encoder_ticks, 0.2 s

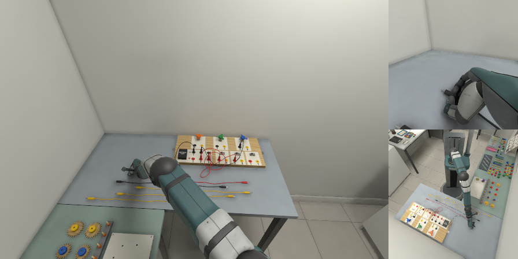R joints -16 82 59 -13 53, 790 249 -3, 26 58 -78, 92 -40 1, 2, tips 19 34 106, 19 59 107, 6 44 71. Torso joints 710. Base. Camera 19 141 873, 72 -29 -63, -37 -93 0
1864,2984,2720,1897,2653,2,19,34,106,19,59,107,6,44,71,710,0,0,2048

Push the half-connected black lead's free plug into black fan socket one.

1862,2985,2676,1996,2558,1,18,34,106,19,57,107,6,44,71,710,0,0,2048
